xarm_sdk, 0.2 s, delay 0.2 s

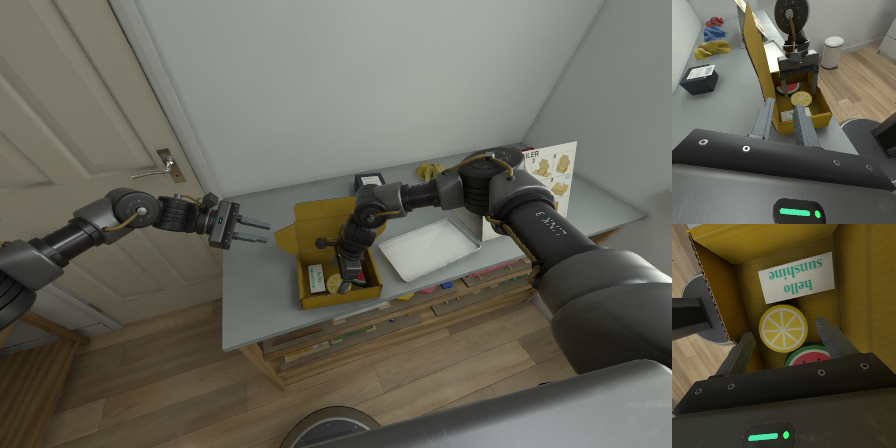R 512 -98 876, 0 26 -97, 100 -1 0, 86. L 577 88 1047, -10 -91 -41, -91 25 -33, 27. Base. Head -11 46. Camera 131 -15 1518, 68 -13 -72, -19 -98 0
right.set_servo_cartesian([512.1, -97.6, 876.2, -179.8, -15.0, 89.2])
right.set_gripper_position(665)
left.set_servo_cartesian([576.6, 88.5, 1047.5, -140.9, -58.2, -139.7])
left.set_gripper_position(209)
base.move(0.0, 0.0, 0.0)
head.move(-11.2, 46.2)

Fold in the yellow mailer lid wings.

right.set_servo_cartesian([502.9, -148.3, 963.5, -179.8, -19.1, 89.8])
right.set_gripper_position(605)
left.set_servo_cartesian([617.8, 47.9, 1079.8, -212.0, -88.6, -59.6])
base.move(-0.1, 0.0, 0.0)
